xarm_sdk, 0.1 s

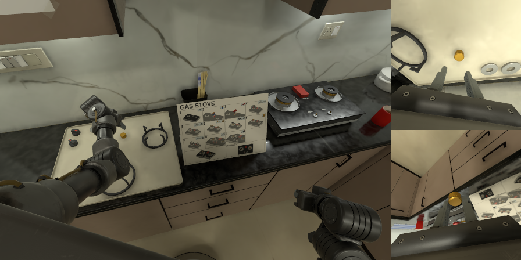R 421 -270 190, 56 0 -83, 0 100 0, 29. L 619 545 91, 35 -1 -94, 1 100 0, 42. Base. Camera 126 19 770, 63 16 -76, 25 -97 0
right.set_servo_cartesian([420.8, -270.2, 190.3, -179.9, 33.9, -179.9])
right.set_gripper_position(223)
left.set_servo_cartesian([619.0, 545.4, 91.2, -179.7, 20.2, 179.8])
left.set_gripper_position(324)
base.move(0.0, 0.0, 0.0)

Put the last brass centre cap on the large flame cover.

right.set_servo_cartesian([420.6, -270.5, 190.4, -179.9, 33.9, -179.9])
right.set_gripper_position(175)
left.set_servo_cartesian([621.7, 550.3, 90.7, -179.8, 20.1, 179.8])
